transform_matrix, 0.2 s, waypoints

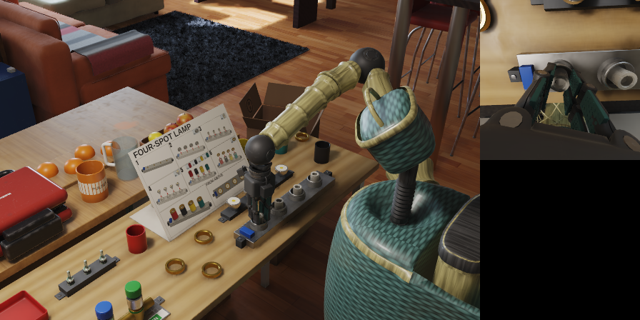R 500 -41 72, 0 0 -100, -34 -94 0, 25. Base. Camera -328 1011 1120, 55 -64 -54, -76 -65 -1
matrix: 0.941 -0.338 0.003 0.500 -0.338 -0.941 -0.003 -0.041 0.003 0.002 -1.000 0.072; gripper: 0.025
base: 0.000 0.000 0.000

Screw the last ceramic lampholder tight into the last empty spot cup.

matrix: 0.930 -0.367 -0.003 0.500 -0.367 -0.930 -0.005 -0.042 -0.001 0.006 -1.000 0.070; gripper: 0.001
base: 0.000 0.000 0.001
